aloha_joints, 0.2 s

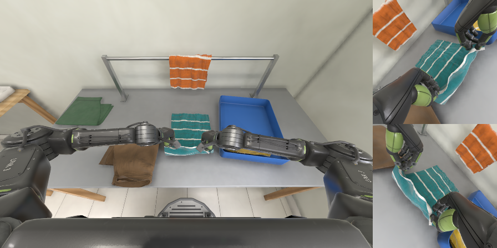R joints 53 45 -81 125 33 -73 63, 380 -97 93, -12 0 -99, 93 34 -12, 0, tips 17 45 121, 22 58 125, 4 55 124, -13 53 122, -27 54 110. L joints 64 43 -91 123 35 -70 68, 393 83 98, -11 0 -99, -93 35 10, 0, tips 15 -48 121, 22 -55 125, 4 -56 124, -12 -52 122, -28 -54 109. Torso joints 470. Base. Head 0 52. Camera 98 0 651, 61 0 -79, 0 -100 0
[1.112, 0.743, -1.589, 2.148, 0.618, -1.218, 1.191, 0.00, 0.015, -0.048, 0.121, 0.022, -0.055, 0.125, 0.004, -0.056, 0.124, -0.012, -0.052, 0.122, -0.028, -0.054, 0.109, 0.930, 0.789, -1.415, 2.189, 0.584, -1.273, 1.101, 0.00, 0.017, 0.045, 0.121, 0.022, 0.058, 0.125, 0.004, 0.055, 0.124, -0.013, 0.053, 0.122, -0.027, 0.054, 0.110, 0.470, 0.000, 0.000, 0.000, 0.000, 0.908]

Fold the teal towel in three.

[1.129, 0.730, -1.577, 2.106, 0.672, -1.204, 1.158, 0.00, 0.017, -0.057, 0.116, 0.021, -0.047, 0.121, 0.004, -0.054, 0.123, -0.012, -0.052, 0.122, -0.028, -0.054, 0.109, 0.950, 0.784, -1.403, 2.158, 0.637, -1.266, 1.073, 0.00, 0.017, 0.058, 0.115, 0.021, 0.047, 0.121, 0.005, 0.052, 0.122, -0.013, 0.054, 0.122, -0.027, 0.054, 0.110, 0.470, 0.000, 0.000, 0.000, 0.001, 0.909]
